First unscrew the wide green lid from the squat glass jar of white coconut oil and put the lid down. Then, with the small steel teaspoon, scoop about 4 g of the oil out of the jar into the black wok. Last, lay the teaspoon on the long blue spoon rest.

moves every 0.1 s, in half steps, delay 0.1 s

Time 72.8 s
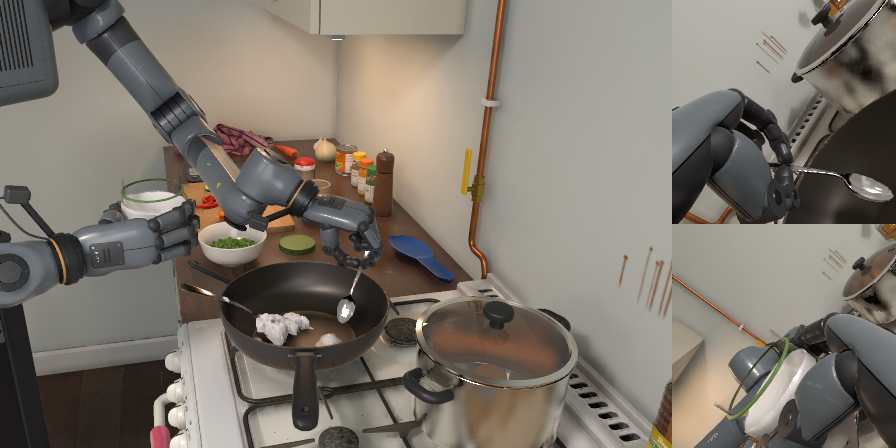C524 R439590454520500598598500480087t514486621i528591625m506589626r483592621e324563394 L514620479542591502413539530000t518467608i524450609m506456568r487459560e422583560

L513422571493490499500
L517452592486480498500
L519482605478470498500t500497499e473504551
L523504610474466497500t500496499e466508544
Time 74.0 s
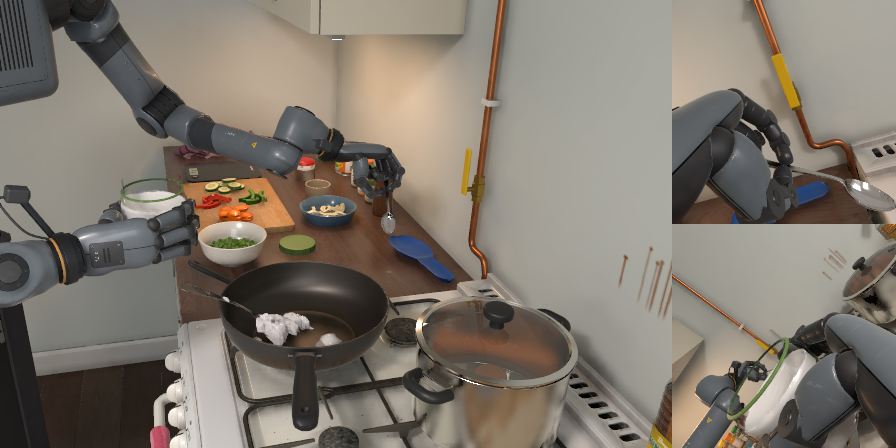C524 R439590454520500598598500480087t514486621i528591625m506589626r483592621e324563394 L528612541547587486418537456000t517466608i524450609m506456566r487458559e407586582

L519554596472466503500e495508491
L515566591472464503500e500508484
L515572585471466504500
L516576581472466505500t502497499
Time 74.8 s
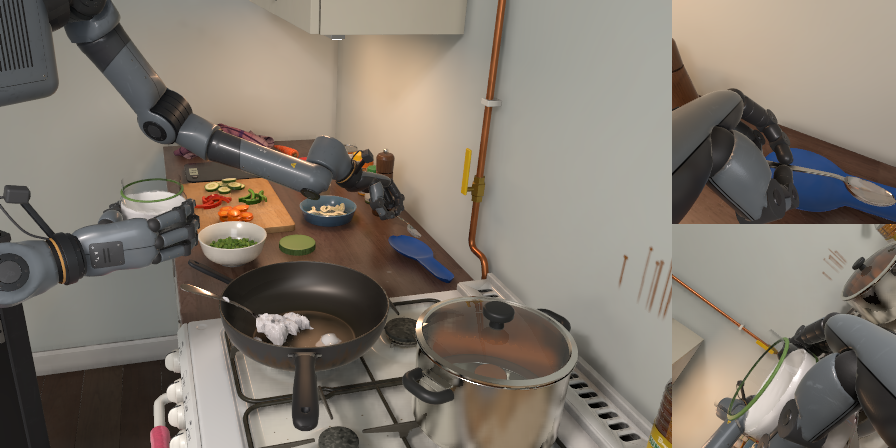C524 R439590454520500598598500480087t514486621i528591625m506589626r483592621e324563394 L537643581551581472453499412000t517466607i524449609m506456567r487458560e411586575

L508542546493490502500
L503510515
Lt501497499
Lt501498499i500504497m500500501r500500501
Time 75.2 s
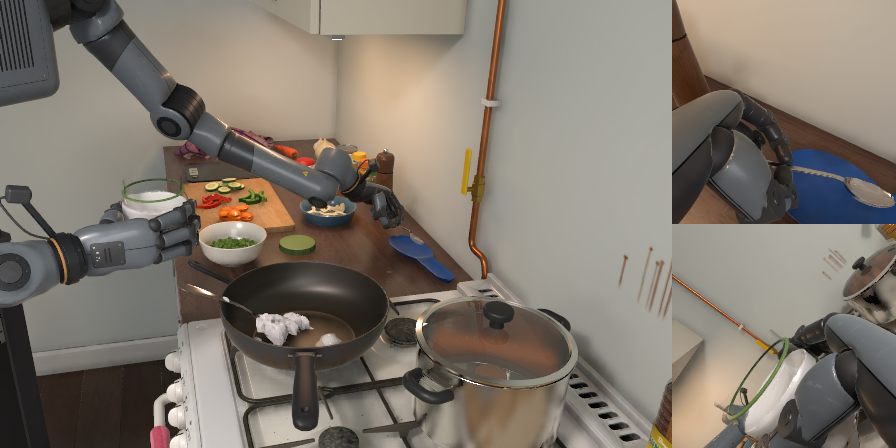C524 R439590454520500598598500480087t514486621i528591625m506589626r483592621e324563394 L539651590551581470458493409000t517466607i524449609m506455566r487458558e419583572

hold
Lt501498500m500501502r500501502
hold
L502500501
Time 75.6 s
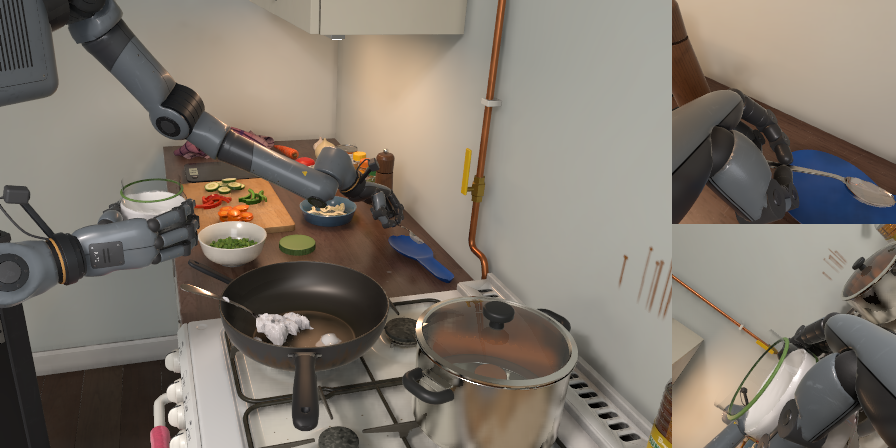C524 R439590454520500598598500480087t514486621i528591625m506589626r483592621e324563394 L539651589551581471458494409000t517466608i524449609m506456567r487459560e418583572

hold
hold
L498498499
hold
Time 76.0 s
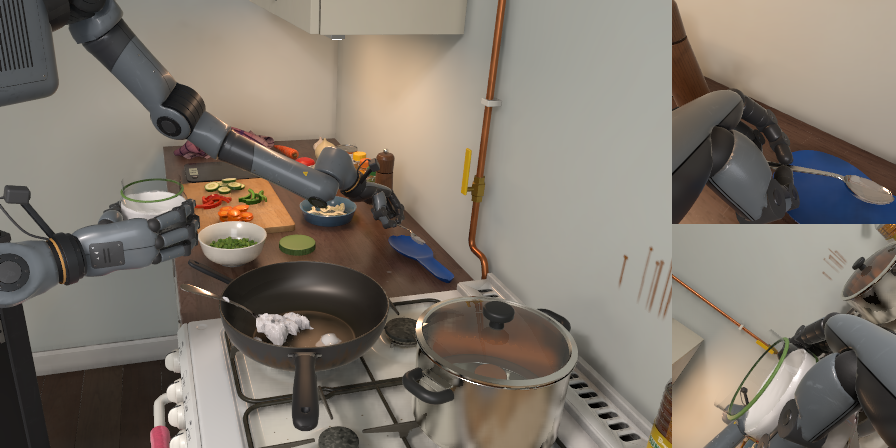C524 R439590454520500598598500480087t514486621i528591625m506589626r483592621e324563394 L539651590551581471458494409000t517466608i524449609m506456568r487459561e419583572

L500506500
L502518501501500496500
L503526503502498494500
L503528503502498494500
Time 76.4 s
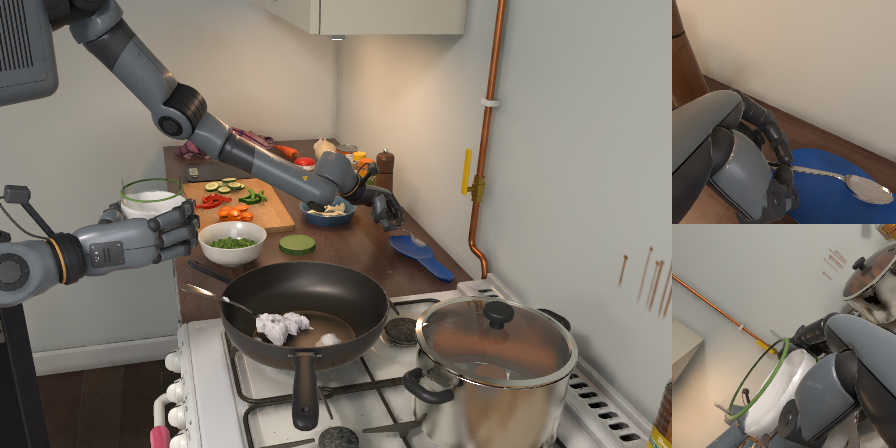C524 R439590454520500598598500480087t514486621i528591625m506589626r483592621e324563394 L539653590553580472458495409000t518466608i524449609m506456568r487459561e420583570

L503524500
L500518500
L499512502501500498500
L499510502
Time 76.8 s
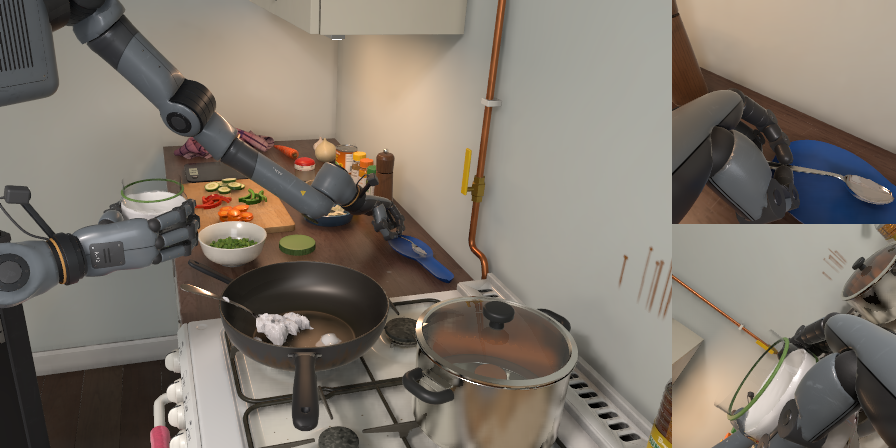C524 R439590454520500598598500480087t514486621i528591625m506589626r483592621e324563394 L540658590555579473459497409000t518466608i524449609m506456568r487459561e425580566

L499506502
hold
hold
hold
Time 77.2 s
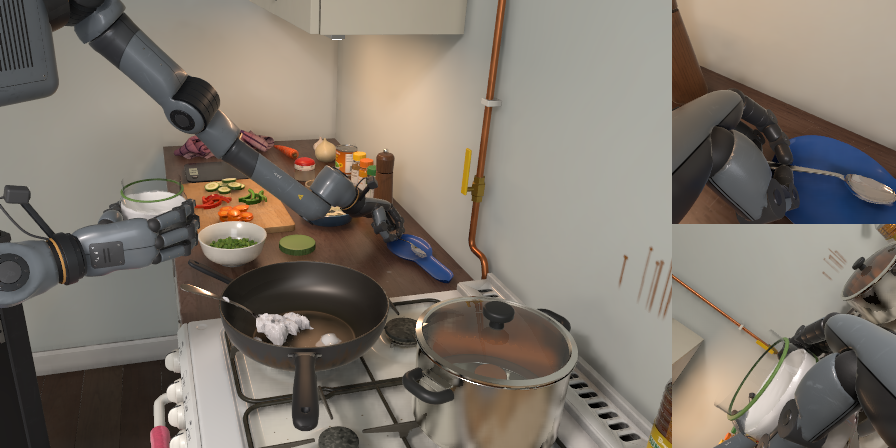C524 R439590454520500598598500480087t514486621i528591625m506589626r483592621e324563394 L540659590555579473459497409000t518466608i524449609m506456568r487459561e428578565

Li500502498
Lt500499500i500501500
Lt500501500i500499500
Lt500502500i500499500
